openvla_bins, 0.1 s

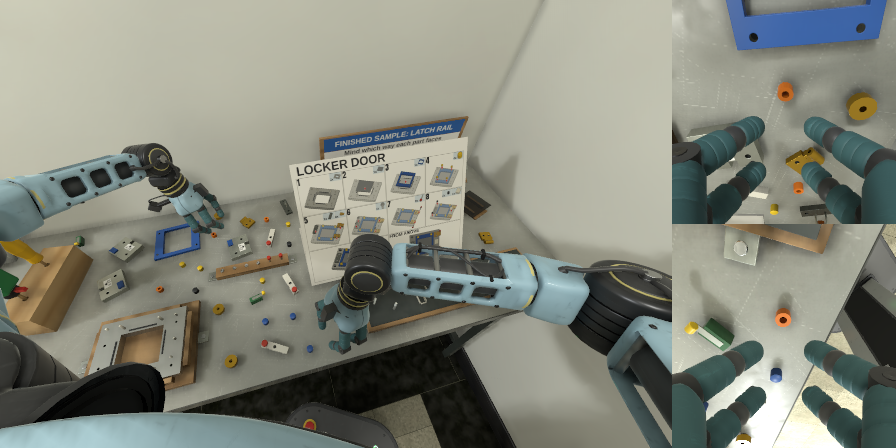R 0 215 535, -22 71 67, 50 67 -55, 27, tips 19 -21 132, 19 22 131, -19 21 131, -19 -21 131. L -333 -7 717, 25 56 79, -25 -75 61, 26, tips 19 21 131, 19 -21 131, -19 -21 131, -19 21 131. Base. Camera 613, 0 -63 -77

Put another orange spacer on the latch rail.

127 129 129 128 128 128 61 128 128 128 128 128 128 128 128 128 128 128 128 128 128 128 128 128 128 59 128 128 128 128 128 128 128 128 128 128 128 128 128 128 128
